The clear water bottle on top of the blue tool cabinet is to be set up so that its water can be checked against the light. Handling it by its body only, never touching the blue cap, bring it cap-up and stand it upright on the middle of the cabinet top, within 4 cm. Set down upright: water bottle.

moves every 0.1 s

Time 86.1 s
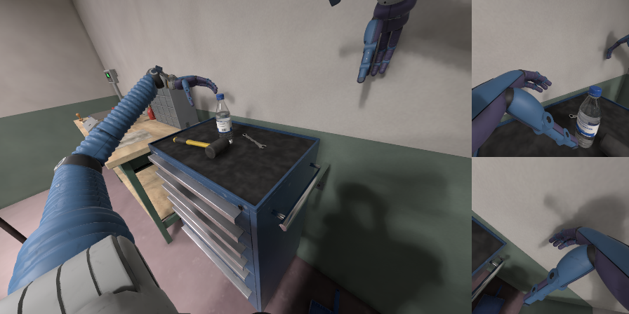C532 R582522366500600500568500574116t515473639i523611642m506611642r489611637e636513254 L458538441563562453426530440116t515527639i523389642m506389642r490388637e358571357

hold
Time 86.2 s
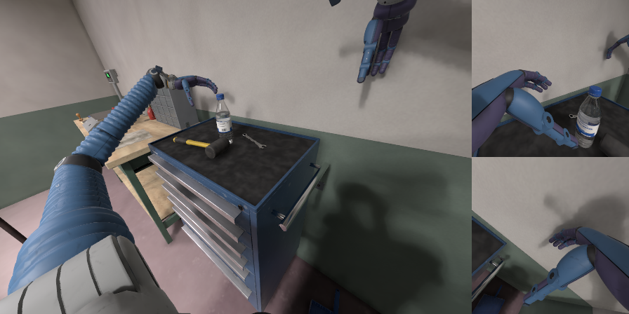C532 R582522366500600500568500574116t515473639i523611642m506611642r489611637e636513254 L458538441563562453426530440116t515527639i523389642m506389642r490388637e358571357

done
